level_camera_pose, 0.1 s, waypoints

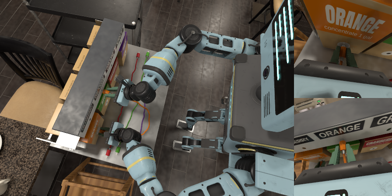R -119 700 265, -78 59 20, 25 0 97, 20. L -165 863 102, -77 62 18, 23 1 97, 20. Base. Camera 1717, 8 94 33, 100 -9 0
R470675316422559520525500597020 L459716276423562518523501597020 B500500500

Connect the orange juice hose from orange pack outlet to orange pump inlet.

R469675317422560520525500597000 L458716276422560518523500597000 B501499499
